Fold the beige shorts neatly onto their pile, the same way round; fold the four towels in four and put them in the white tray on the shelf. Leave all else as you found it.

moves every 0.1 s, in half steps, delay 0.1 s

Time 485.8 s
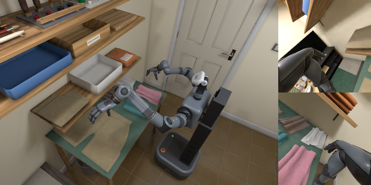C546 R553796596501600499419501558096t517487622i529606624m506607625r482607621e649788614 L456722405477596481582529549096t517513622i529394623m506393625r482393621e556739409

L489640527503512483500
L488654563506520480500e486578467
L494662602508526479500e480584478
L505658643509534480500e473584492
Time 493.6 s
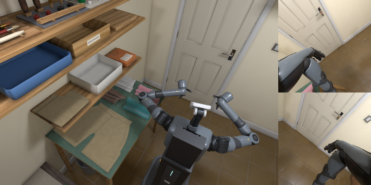C546 R699796508499600499548501587096t517487622i529606623m506607625r482607621e728788414 L623800541500600500452500413096t517513622i529394623m506393625r482393621e528789510

B434500500
B438500500
B443500500
B448500500
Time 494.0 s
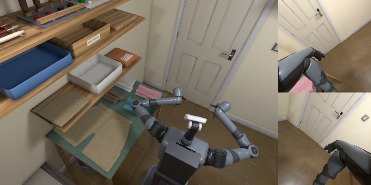C546 R685796483499600499548501587096t517487622i529606623m506607625r482607621e714788390 L609800516500600500452500413096t517513622i529394623m506393625r482393621e514789485

B453500500
B459500500
B466500500
B472500500
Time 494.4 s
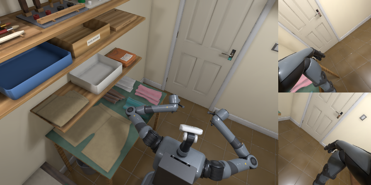C546 R675796465499600500548501587096t517487622i529606623m506607625r482607621e704788372 L599800498500600500452500413096t517513622i529394623m506393625r482393621e504789467

B479500500
B487500500
B494500500
B499500503
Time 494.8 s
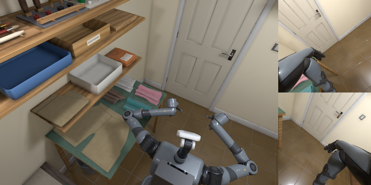C546 R671796456499600500548501587096t517487622i529606623m506607625r482607621e700788363 L595800489500600500452500413096t517513622i529394623m506393625r482393621e499789459

B500500508
B500500516
B500500523
R497498500 B500500530
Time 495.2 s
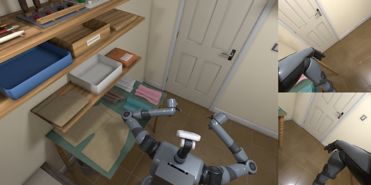C546 R669797458499600499547501588096t517487622i529606623m506607625r482607621e699788365 L592800490500600500453500412096t517513622i529394623m506393625r482393621e497789457

L497500500 B500500536
B500500543
R499500501 B500500548
B500500553
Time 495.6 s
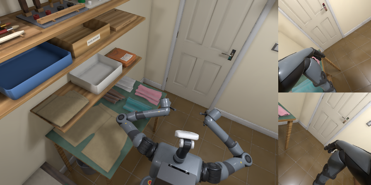C546 R657796468499600499537501593096t517487622i529606623m506607625r482607621e697788379 L577800491500600500463500407096t517513622i529394623m506393625r482393621e486789448

B500500558
L499500501 B500500564
L497500500 B500500568
R497498500 B500500572
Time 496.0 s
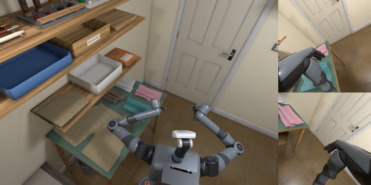C546 R635797481499600499521501598096t517487622i529606623m506607625r482607621e690788400 L553800490500600500479500402096t517513622i529394623m506393625r482393621e470788432

B500500576
B500500579
B500500582
B500500584
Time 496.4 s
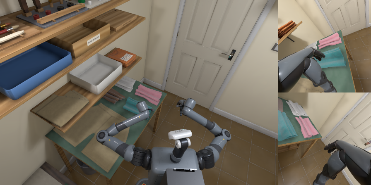C546 R605796492500600499499501600096t517487622i529606623m506607625r482607621e676788425 L522800482500600500501500400096t517513622i529394623m506393625r482393621e455788407

B500500586
B500500587
B500500588
B500500587
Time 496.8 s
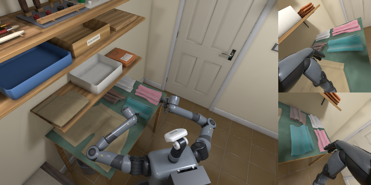C546 R568796495500600499474501596096t517487622i529606623m506607625r482607621e654788449 L491800465500600500526500404096t517513622i529394623m506393625r482393621e444788376

B500500586
B500500584
B500500582
B500500579
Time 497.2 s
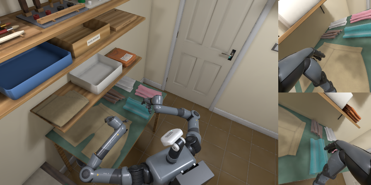C546 R531796489500600499450501587096t517487622i529606623m506607625r482607621e626788466 L464800441500600500550500413096t517513622i529394623m506393625r482393621e442788343

B500500577
B500500573
B500500569
B500500564
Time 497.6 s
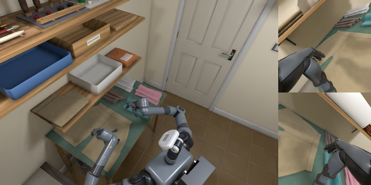C546 R501796476500600499431501573096t517487622i529606623m506607625r482607621e598788476 L446800414500600500568500427096t517513622i529394623m506393625r482393621e447788313

B500500559
B500500554
R503500500 B500500548
L501500501 B500500542
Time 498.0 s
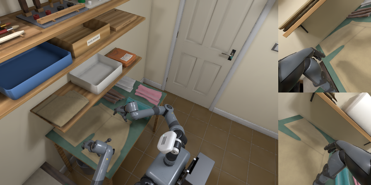C546 R479796462501600499419501559096t517487622i529606623m506607625r482607621e575788478 L437800390500600500580500441096t517513622i529394623m506393625r482393621e456789291

R501500501 B500500535
B500500529
R501500501 B500500523
R501500501 B500500516
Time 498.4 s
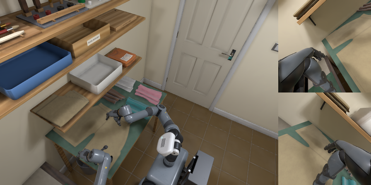C546 R468796451501600499413501550096t517487622i529606623m506607625r482607621e561788478 L433800375500600500587500450096t517513622i529394623m506393625r482393621e463789279

R503500503 L501498504 B500500509
hold
hold
L500500500
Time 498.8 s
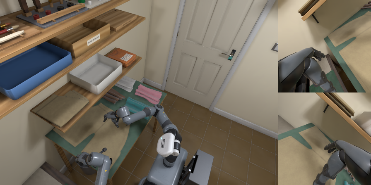C546 R465796448501600499412501547096t517487622i529606623m506607625r482607621e557788478 L433800371500600500588500453096t517513622i529394623m506393625r482393621e465789276

hold
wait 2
Li500499500
Lt500505498i501493497m500497498r500499500
Lt500514494i502485492m500489494r499493496
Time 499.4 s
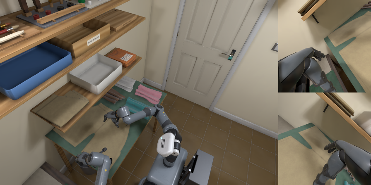C546 R465796448501600499412501547096t517487622i529606623m506607625r482607621e558788478 L433800371500600500588500453096t517513622i529394623m506393625r482393621e465789276

Lt500520488i502480487m500483489r498485491
Lt500520487i502483488m500483488r498483488
Lt500513489i501488489r498484487
Li501494493m500491493
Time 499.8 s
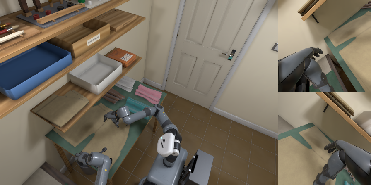C546 R465796448501600499412501547096t517487622i529606623m506607625r482607621e558788478 L433800371500600500588500453096t517534610i531375612m506376613r480378611e465789276

Lr499494494
hold
R500506514t500504501i500496501m500496500r500496500 L497506511
R497520547500502500500t500509502i499491501m500490500r501490500 L486522538500502500500
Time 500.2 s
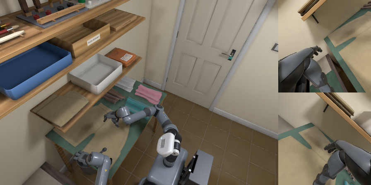C546 R465797448501600499412501547096t517487622i529606624m506607625r482607621e558788478 L433800371500600500588500453096t517537606i532371607m506369608r480370604e465789276

R495534573500504500500t500503501i500496501m500499500r501494500 L475538561500504500500
R493540583500504500500t500514503i499492501m500494500r501493500 L474544571500504500500
R493540583501504501500t500504500i500497500r500498500 L472544570500504500500
R495540576501504501500t500504500i500496500r500496500 L471544566501504501500
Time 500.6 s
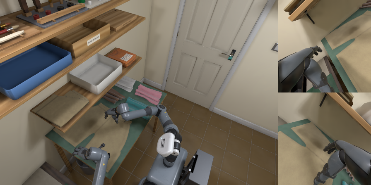C546 R463804463501600499413501549085t517497625i528597625m506600625r483598621e564790479 L428808384500600500587499451096t517537606i532370607m506369608r480370603e461792285

R495542571501504501500i500501500m500499500 L472546564501504501500
R493544569500504500500t500510501i500494501m500496500 L471546566501504501500
R492546568500504500500t500499500i500500499m500499500 L470546564501504501500
R491546563501504501500t500504500i500498500m500498500 L468548563501504501500
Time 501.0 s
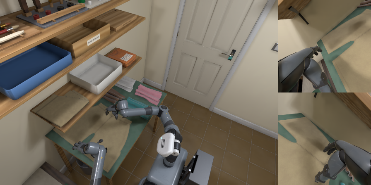C546 R462813479501600499415501552075t517502625i528593626m506596625r483595621e568793479 L421818398500600500585500448096t517537606i532370607m506369608r480370603e458796298

R492546559501504501500t500495499i500503499 L468548563
R492548556t500501500i500498500m500498500 L467548561501502501500
R491552555501502501500t500497499i500501500m500499500 L467550561501502501500
R490552551 L465552560
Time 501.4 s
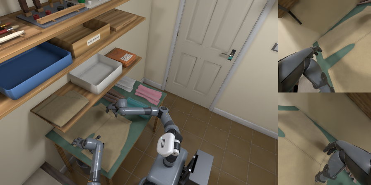C546 R460823492500600499416500554076t517501624i528593625m506595625r483595621e570796479 L414828411500600499584499446096t517537606i532370607m506369608r480370603e458799310

R493554548m500501500 L464552558
R491554544 L466552557
R492548535t500499500e492508497 L470544547
R497526520 L482524525
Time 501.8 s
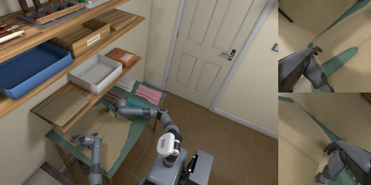C546 R458835501500600500416500554079t517499623i528595625m506595625r483595621e568799477 L407840424500600499584499446096t517537606i532370607m506369608r480370603e459801324

hold
hold
hold
hold
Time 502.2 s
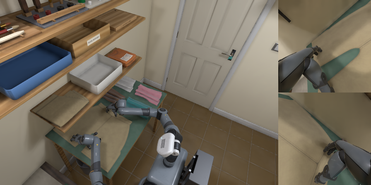C546 R458837503500600500416500554080t517498623i528595625m506595625r483595621e568799477 L406841425500600500584500446096t517537606i532370607m506369608r480370603e460801328

R500506500 L499506501
R501512499 L496512501
R501514499499502499500 L494516500501500499500
R501514499 L496516498e499498499
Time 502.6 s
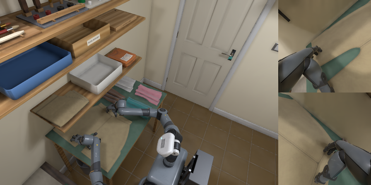C546 R458839503500600500416500554080t517498623i528595625m506595625r483595621e568800477 L405843426500600500584500446096t517537606i532370607m506369608r480370603e460802328

hold
hold
L500498500
R500500500
hold
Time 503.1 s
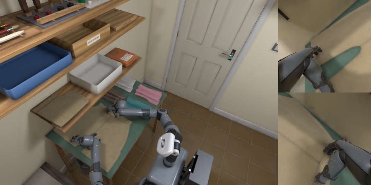C546 R458840503500600500416500555080t517498623i528595625m506595625r483595621e568800477 L405845425500600500584500446096t517537606i532370607m506369608r480370603e460801328

R500502500 L500502500
R500504500 L500506500
R500508500 L500508500
R500508500 L500508500
R501508499 L500506500
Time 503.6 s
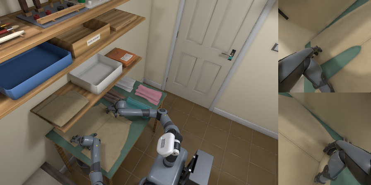C546 R458841503500600500416500555080t517498623i528595625m506595625r483595621e568801477 L405846426500600500584500446096t517537606i532370607m506369608r480370603e461802328

R501506499 L501506499
R500506500 L501508499
R500508500 L500510500
R500508500 L500510500m500501500
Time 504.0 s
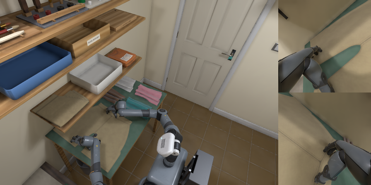C546 R458842503500600500416500555080t517498623i528595625m506596624r483595621e568801477 L405847425500600501584500446096t517537606i532370606m506368608r480370603e461802328

R500508500m500499500
hold
hold
Rt500506500i500496499m500494500r500495500 Lt500495504i499505505m500505505r501505505
R500508500 Li499505504
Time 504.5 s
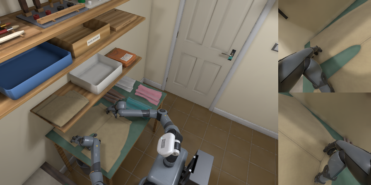C546 R458843503500600500416500555080t517498623i528595625m506596624r483595621e568802476 L405847426500600501584500446096t517537606i532370607m506369607r480370604e461802328

Ri500496500 L500510500i499506505
R499510501t500506500i499493500m500494500r500495500 Li499507505m500507505r500505504
Rt500506500r500495500 Lt500495503m500508505r501505504
Rr500495500 Li499507505m500508505
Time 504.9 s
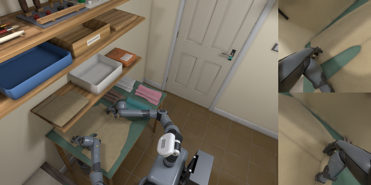C546 R458843503500600500416500555072t516502623i527588624m506592624r484589621e568802476 L404846426499600501584501446096t517536607i531374611m506370610r480376609e461802328

R501510501t500507500i499494500m500495500r500495500 Lt500495504i499507505m500508505r501505504
Ri499494501m500495501r500495500 L500514497t500496505i499507505r501505504
Rt500507501m500495501r500495500 Lt500496505i499508505m500508505r501505504
Ri500495500m500495501r500495500 L500516497496500496500t500495506i499509506m500508505r501506504
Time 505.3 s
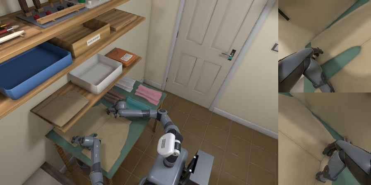C546 R458843503500600500416500555065t516505623i527583625m506589624r484582621e568802476 L404846426498600502584502446096t516535609i531377614m506374613r481379613e461802328

Rt500506500m500495500r500495500 L501516499t500491506i499509505m500508504r501507504
Rt500505500i500495500m500495500r500495500 L501516499t500494504i499509505m500508504r501507504
Ri500495500m500495500r500495500 Lt500499500i499510506m500508505r501507504
Rt500505500i500495500r500495500 L500516497i499509505r501507504
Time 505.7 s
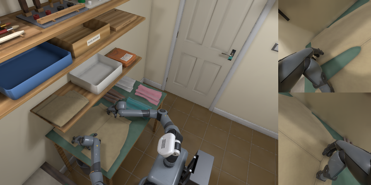C546 R458842502500600500416500555059t516508624i526579625m506587624r485577621e568802476 L404845426499600501584502446096t516531613i530382617m506377616r481384616e461802328

R500512503i499494500m500495500r500495500 Li499511506m500508504r501508504
Ri499494500m500495500r500495500 L500516497i498514506m500510504r501508503
Rt500506500i499494500r500495500 Li499509504m500509504r501508502
Ri499493500m500495500r500495500 Lm500508504r501507502
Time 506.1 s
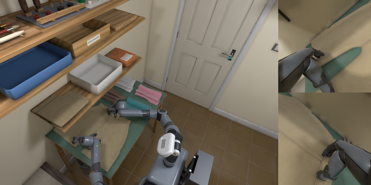C546 R458842503500600500416500555054t516508623i526574625m506585625r485571621e568802476 L404844426498600502584503445096t516531612i530387620m506382619r482389619e461802328

Rt500506500i499493499m500495500r500495500 L503516497m500508504
Rt500506500i499493499m500495500r500495500 Lm500509504
R501510501t500506500i499492499m500495500r500495500 Lm500510504
Rt500507500m500495500r500495500 L503516497m500511504r501507501
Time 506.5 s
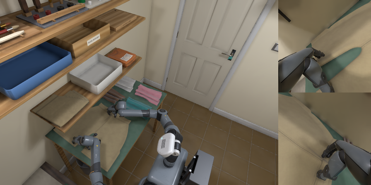C546 R458842503500600500416500555048t516510624i525568625m506582625r486565621e568802476 L404844426497600502584503445096t516531612i530389621m506382621r482393620e460802328

R500512503i500495500m500495500r500495500 Lt500495503i499508503m500508501r500503501
Rt500507500i500495500m500495500r500495500 L503514497t500484509i499515505m500512502
R500510503t500507500i500495500m500495500r500494500 Lt500495503i499508503m500506501r500505500
Rt500508500i499494500m500495500r501494500 Li500502501m500502501
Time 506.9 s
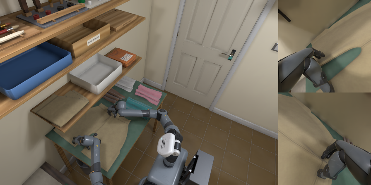C546 R458842503500600500416500555040t516514624i525563625m506578625r486559621e568802476 L404843426498600502584503445096t516523617i529393623m506387621r482396621e460802328

Rt500508500i499494500m500495500r501494500 L500516497t501501499
Rt500508500i499493500m500495500r501494500 L500514497t501497501r500505500
R500512503t500508500i499492499m500495500r501494500 Lt500496502m500501500r501506500
Rt500509500i499491499m500495500r500495499
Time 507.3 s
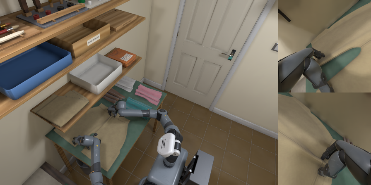C546 R458842503500600500416500555031t516519624i524558626m506573625r487552622e568802476 L405843426498600501584502445096t517523617i529392623m506386622r483402621e460802328

Rt500509499i499491498m500494500 Lt500497501r501506500
Rt500505499m500494500 L499512499t500494502r501506500
R500512503m500494499 Lt500492504m500501500r501506500
Rm500494499 Lt500494503r501506501
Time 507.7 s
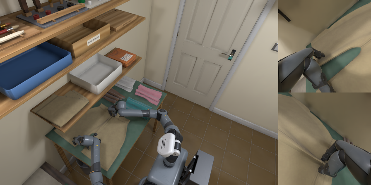C546 R458842502500600500416500555020t516523624i524549624m506569625r487548621e568802476 L405843426499600501584502445096t517519619i529392623m506386621r483407620e460801328

Rt501510498i500498499m500498499r500505500 Lt500494503r501506501
R500510503t502523494i499491496m500495498 Lt500492503r501506500
R500510503t503534489i499485493m500493497
Rt504532487i499484492m500491497 L499512499t500492503
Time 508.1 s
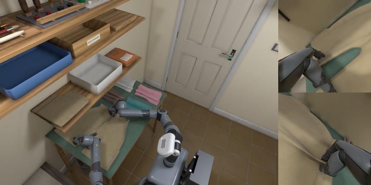C546 R458843502500600500416500555009t517531622i523547623m506565624r487552620e568802476 L405843426500600501584501445096t517517620i529392623m506387621r484411621e460801328

Rt504529488 Lt500492503r501506500
R498510504t504529488i498481491m500495499r500498500
Rr500497500 Lr500505500
Rt505529488m500497500r500496500 Lt500492503r500505500
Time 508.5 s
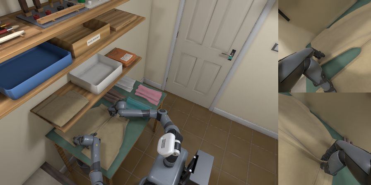C546 R458843502500600500416500555001t516535622i524548624m506556621r487552621e568802476 L405843425500600500584500445096t517515621i529392623m506387621r484416621e460801328

Rt505530487m500497500r500496500 Lr500505500
Rm500497500 L499512501r500505500
Rt505530487 Lt500494502i500503501r499494502
R500512503t505531486m500497499 L497512500t500481504i499511503m500504501r498476500
